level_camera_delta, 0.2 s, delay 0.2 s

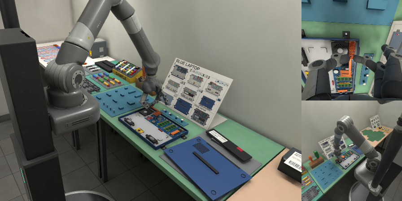R 37 689 1225, 6 100 5, 77 -8 63, 8, tips 0 -17 158, 30 95 176, 0 14 161, -30 95 176. Base. Camera 737, 2 47 88, 100 -5 0

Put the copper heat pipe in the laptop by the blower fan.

R516513494500499499492t500510494i500500500m500484491r500501500 B500500500
